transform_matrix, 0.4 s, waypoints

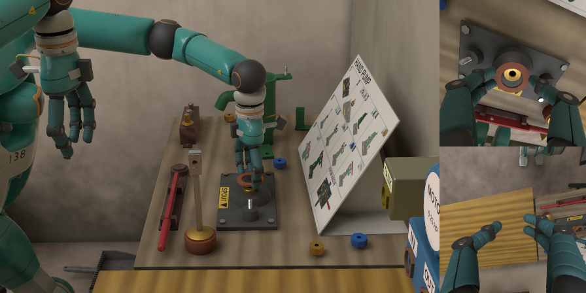R 379 -261 336, 1 1 -100, 0 100 1, 36, tips 0 -27 145, 12 26 146, -12 26 146. L 595 141 68, -1 0 -100, 42 -91 0, 54, tips 0 36 145, 12 -35 146, -12 -35 146. Base. Camera 785 -1109 757, -18 88 -44, 98 18 -4
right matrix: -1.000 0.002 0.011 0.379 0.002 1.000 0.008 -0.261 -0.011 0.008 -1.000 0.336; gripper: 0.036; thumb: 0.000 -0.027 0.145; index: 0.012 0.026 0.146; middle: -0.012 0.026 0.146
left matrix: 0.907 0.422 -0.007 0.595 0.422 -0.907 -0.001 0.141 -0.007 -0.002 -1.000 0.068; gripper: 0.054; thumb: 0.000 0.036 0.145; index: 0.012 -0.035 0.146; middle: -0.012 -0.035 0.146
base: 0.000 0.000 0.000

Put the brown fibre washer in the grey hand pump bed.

right gripper: 0.037; index: 0.012 0.027 0.146; middle: -0.012 0.027 0.146
left matrix: 0.907 0.422 -0.008 0.596 0.422 -0.907 -0.003 0.140 -0.009 0.000 -1.000 0.049; gripper: 0.039; thumb: 0.000 0.031 0.145; index: 0.012 -0.031 0.146; middle: -0.012 -0.031 0.145
